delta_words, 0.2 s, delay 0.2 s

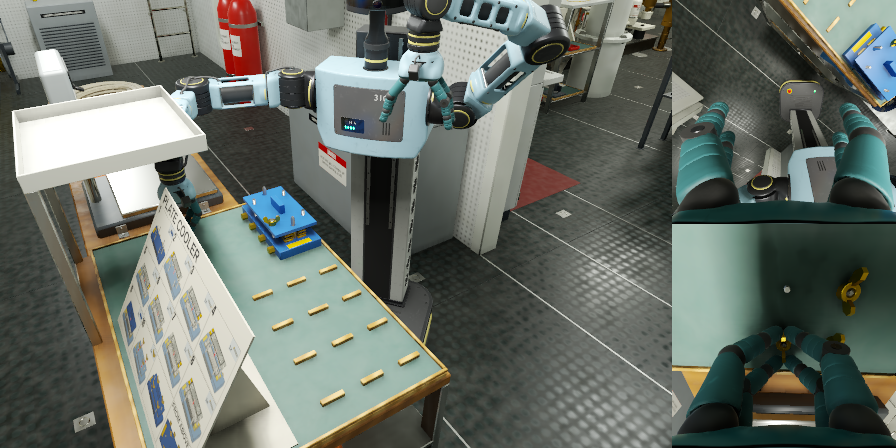R -391 672 983, -1 100 0, -83 0 -56, 0, tips 19 -8 131, 19 7 131, -19 7 132, -19 -8 131. L 160 369 926, 0 100 0, -94 0 33, 112, tips 19 66 131, 19 -66 131, -19 -66 131, -19 66 131. Base. Camera 710, -1 56 83, 100 2 0

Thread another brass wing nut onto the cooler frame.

R right 35 up 17 away 11 ccw 8t500511495i500484492m500484490r500516492 L left 1 B500500500
